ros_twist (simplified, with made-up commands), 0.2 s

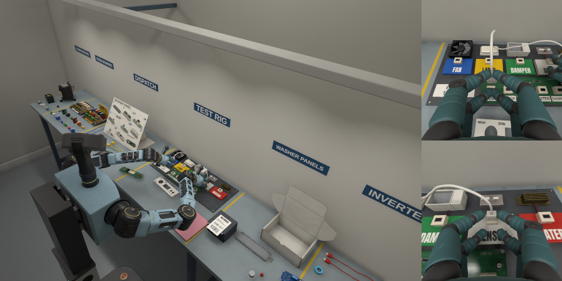R 695 -84 51, 78 0 -63, -2 -100 -2, 19, tips 19 -19 130, 19 17 130, -19 16 131, -19 -16 131. L 606 130 125, 74 0 -67, 0 -100 0, 0, tips 19 8 131, 19 -8 131, -19 -5 131, -19 5 131. Base. Camera -241 -904 1219, 63 53 -57, 67 -74 5

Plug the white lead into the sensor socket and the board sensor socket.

right_twist: {linear: {x: -0.073, y: -0.033, z: 0.160}, angular: {x: -0.01, y: 0.00, z: 0.15}}
right_gripper: {position: 0.031}
right_thumb: {thumb_x: 0.000, thumb_y: 0.006, thumb_z: -0.001}
right_index: {index_x: 0.000, index_y: 0.002, index_z: -0.001}
right_middle: {middle_x: 0.000, middle_y: 0.005, middle_z: 0.001}
right_ring: {ring_x: 0.000, ring_y: 0.000, ring_z: 0.000}
left_twist: {linear: {x: 0.005, y: -0.088, z: -0.033}, angular: {x: -0.04, y: -0.03, z: 0.04}}
left_gripper: {position: 0.000}
left_thumb: {thumb_x: 0.000, thumb_y: 0.000, thumb_z: 0.000}
left_index: {index_x: 0.000, index_y: 0.000, index_z: 0.000}
left_middle: {middle_x: 0.000, middle_y: 0.000, middle_z: 0.000}
left_ring: {ring_x: 0.000, ring_y: 0.000, ring_z: 0.000}
cmd_vel: {linear: {x: 0.000, y: 0.000}, angular: {z: 0.00}}
